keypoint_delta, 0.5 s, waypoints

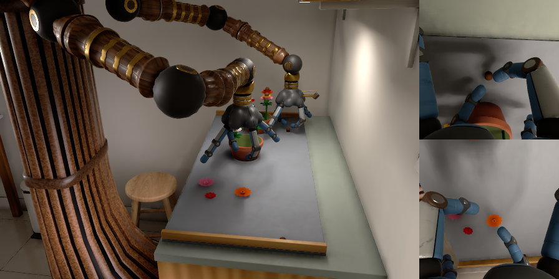R 92 551 1110, 0 100 0, 48 0 -87, 57, tips 0 -38 169, 145 0 158, 0 38 169, -146 0 158. L 339 635 1543, 0 100 0, 61 0 -79, 26, tips 0 23 163, 144 0 159, 0 -23 163, -145 0 159. Base. Camera 1511, -1 41 91, 100 3 0

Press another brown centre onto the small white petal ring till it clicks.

R496571424499501504502501495t500500500i500500501m500500500r501500500 L500500500497500503503500496t500500500i503500498m500499500r498500499 B500500500
